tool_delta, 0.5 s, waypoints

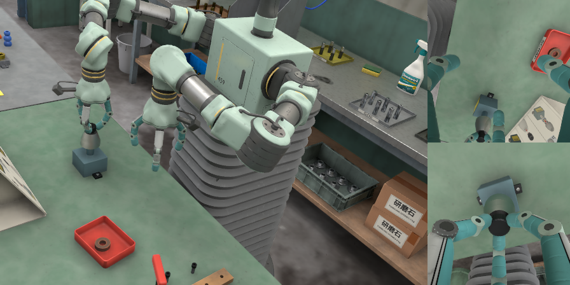R -219 725 1105, 0 100 0, 15 0 99, 22, tips 0 -19 146, 17 10 145, -16 10 146. L -25 668 949, 0 100 0, 7 0 -100, 110, tips 0 63 147, 54 -32 147, -54 -31 147. Base. Camera 874, 10 54 83, 98 -18 0

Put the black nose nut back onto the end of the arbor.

R502499504500500646486t500520490i478485485m522485486 L500501500499501500499t500500500i500500500m500500500 B500500500
